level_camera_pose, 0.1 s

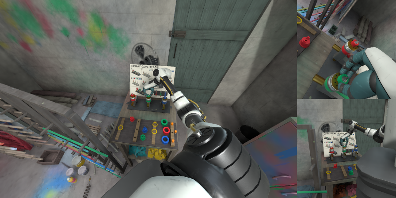R 1 562 596, -1 100 1, -99 -1 12, 15, tips 16 33 125, 24 62 125, 6 62 125, -10 43 56, -22 42 51. Base. Head -40 45. Camera 1538, 0 71 70, 100 0 0
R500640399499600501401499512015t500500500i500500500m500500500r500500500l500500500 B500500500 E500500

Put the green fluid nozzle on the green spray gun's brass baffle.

R500640399499600501402499518000t502517495i498491497m500492497
